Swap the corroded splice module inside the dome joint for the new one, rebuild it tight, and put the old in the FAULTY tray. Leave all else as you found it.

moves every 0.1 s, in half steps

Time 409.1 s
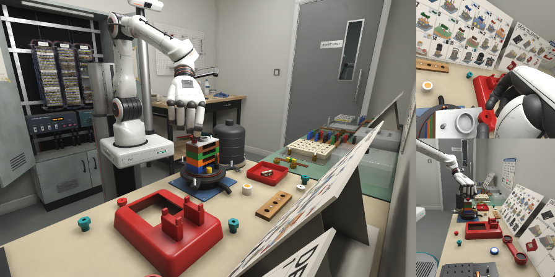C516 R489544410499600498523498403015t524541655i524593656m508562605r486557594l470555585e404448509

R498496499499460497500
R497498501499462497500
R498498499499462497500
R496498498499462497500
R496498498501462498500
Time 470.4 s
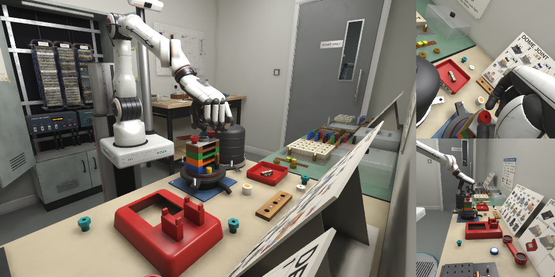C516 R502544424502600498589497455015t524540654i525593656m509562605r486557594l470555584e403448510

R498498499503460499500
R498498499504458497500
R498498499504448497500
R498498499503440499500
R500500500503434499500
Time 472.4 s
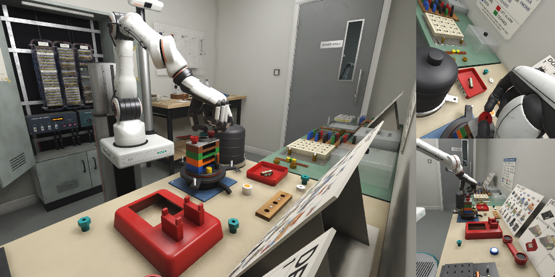C516 R502544424503600501598497483008t525546654i525587657m509562600r486558589l470556581e408449503

R496500500497546501500t500505498m500500498r500500498l500500498
R496500500497540501500i501492496m500500498r500500498
R496500500497540501500t500506498r500500498
R495500502498540499500i501491496m500500498l500500499
R493500501498538499500t500507498i502490496r500501498
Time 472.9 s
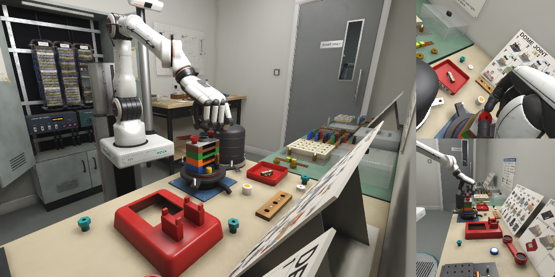C516 R502544424503600499586498449007t525546654i525587657m509562598r486558587l470556579e403448510

R496500500497536501500l500501499
R496500500499536502500t500508497i502489495m500501499l501501499
R495502502499536502500i502488495r499500499l501501499
R495502502499538502500
R495502502499536502500t500510496i502487494m500500498r500501498l500500499
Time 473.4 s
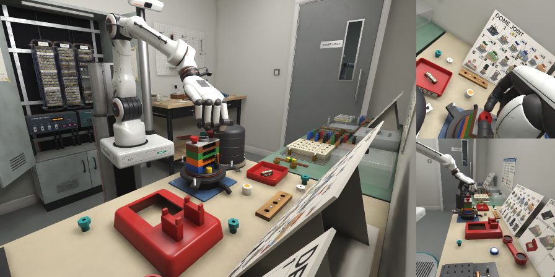C516 R502544424502600498560497420008t525546654i525588657m509563596r486559585l470558577e402448512

R495502502499542502500
R495502502499550502500t500511496i502486493r500501498l500500499
R495502502499554502500
R494502499499558502500t501512495i503485492m500500499l501501499
R494502499499570502500
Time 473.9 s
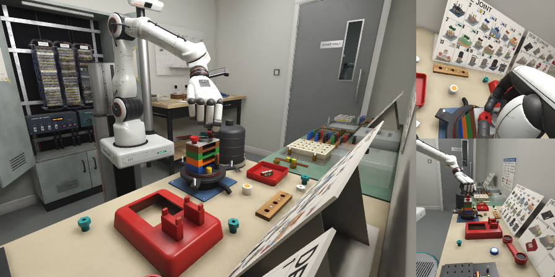C516 R502544424501600497518497402007t525546654i525587657m509563594r486560583l469558576e407448509

R496500500499586502500t500513495i503484492m500501498r500500499l501501499
R496500500499592502500
R497500501500594504500t500515493i503483491r500501498l500500499
R497502501500594504500
R497502501501598503500t500516492i504483490m500500499l500500499
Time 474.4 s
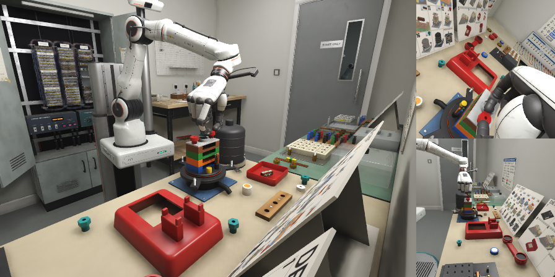C516 R502544424498600497438497422008t526545655i525586657m509564592r486560582l469559574e430454499

R497502501501596503500
R497502501501594503500t500518492i503482490m500500498r499501498l500501499
R498500499502594501500
R497502501502568501500
Rt502516493i503483491m500500499r500500499l500500499
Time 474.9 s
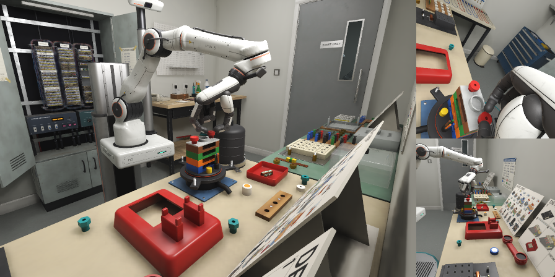C516 R502544424496600499400496491008t523545655i525587657m509564590r485561580l468560573e448468485

R496500503t502508497i502492496
R496498503t501500500i501500500m500500501r500500501l500500501
Rt500499500i500501500m500500501r500500501
Rt500498500i500502500l501500501
Rt499497500i499503500
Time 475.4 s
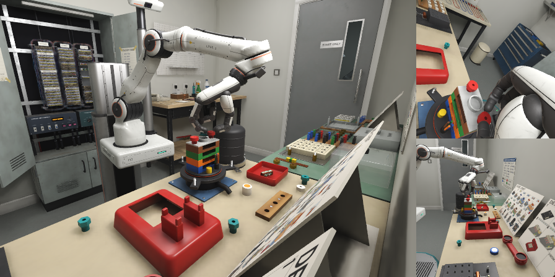C516 R502544425496600500400496493010t524544655i526588657m509564590r486561581l468560574e449468484

Rt499495500i499505500
Rt500497500m500499504r500499502l501498503
Rm500499508l500499504
R497498501500490500500m500500508r500496506l501497507
R497496501501454498500i500500499m500500509r500496506l501498506
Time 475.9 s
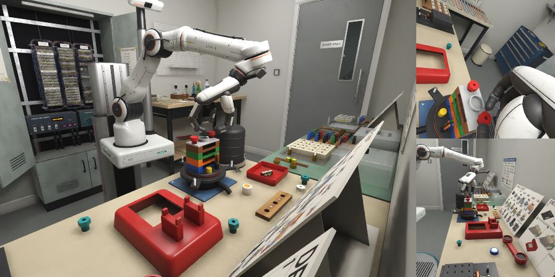C516 R502544425496600500401496490016t524540655i525592657m509562597r486559584l468558578e449468485

R496494500501422498500m500499507r500496506l501499503
R495494502499408497500r500500503l501500502
R497496501499404497500m500500503r500500503l501500502
R497496501499402497500r500500503
R496496503499404497500r500500503l500500502
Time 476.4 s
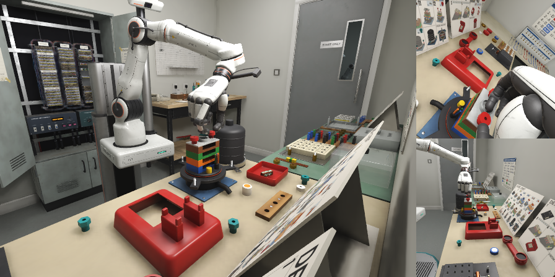C516 R502544424497600499447497415015t524540655i525592656m509562605r486556592l470556583e430454498

R496496503499404497500r500501502l500499502
R496496503499406497500r500501502
R496496500500406496500r500501501
R496496500500418496500l501500500
R496496500498436495500
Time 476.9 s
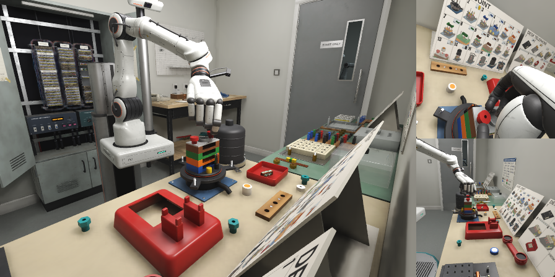C516 R502544424499600498527498404015t524540655i525592656m509562605r486557594l470555585e407449509

R497496501498450495500
R498496499500458496500
R498496499501458498500
R498498499501458498500
R496498498500460496500
